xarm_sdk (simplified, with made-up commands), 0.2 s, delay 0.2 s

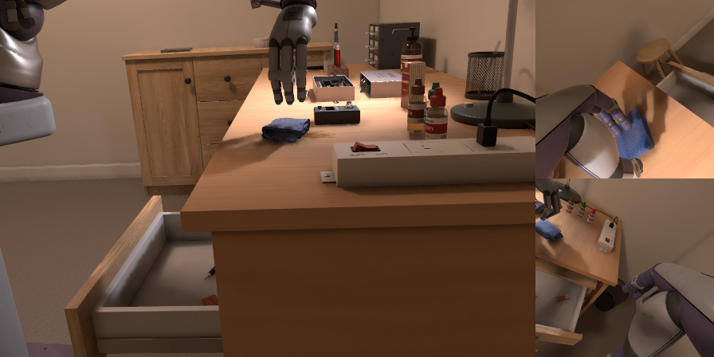R 477 137 960, 0 0 -100, 80 60 0, 106, tips 16 -12 136, 28 115 137, 6 116 138, -18 116 134. L 448 582 818, 0 0 -100, -73 68 0, 42, tips 17 -22 137, 25 -80 138, 6 -81 138, -15 -81 134. Camera 1140 126 942, -81 48 -32, 52 85 -5
right.set_servo_cartesian([477.1, 137.2, 959.8, -180.0, 0.0, 127.1])
right.set_gripper_position(850)
right.move_thumb(16.4, -12.1, 135.7)
right.move_index(28.4, 114.7, 137.3)
right.move_middle(5.5, 115.8, 137.9)
right.move_ring(-17.6, 115.8, 133.9)
left.set_servo_cartesian([448.3, 581.7, 817.8, -179.9, -0.3, -132.8])
left.set_gripper_position(337)
left.move_thumb(16.7, -22.3, 137.1)
left.move_index(25.1, -80.4, 137.7)
left.move_middle(5.5, -80.9, 137.6)
left.move_ring(-14.5, -81.4, 133.9)

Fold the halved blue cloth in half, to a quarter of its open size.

left.set_servo_cartesian([492.9, 535.3, 814.5, -186.2, -0.3, -135.5])
left.set_gripper_position(335)
left.move_thumb(16.8, -22.4, 137.1)
left.move_index(25.1, -80.3, 137.5)
left.move_ring(-15.0, -81.9, 133.9)
